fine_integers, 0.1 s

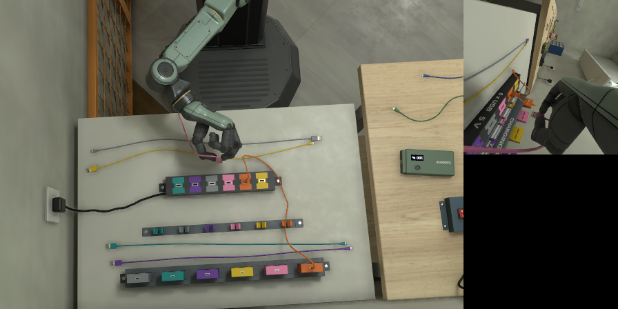R 561 -67 981, 93 3 -36, 1 99 12, 1, tips 23 42 129, 24 70 131, 8 54 75, -13 51 68. Base. Camera 803 -51 2269, -20 1 -98, 5 100 0
56128,-6745,98075,948,19408,1117,141,2312,4174,12873,2416,7011,13083,812,5439,7530,-1335,5126,6784,0,0,0

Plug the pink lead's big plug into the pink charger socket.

59426,-4921,94869,111,19400,442,0,2372,5059,12469,2549,6203,12670,810,5441,7522,-1337,5123,6791,8,0,-3
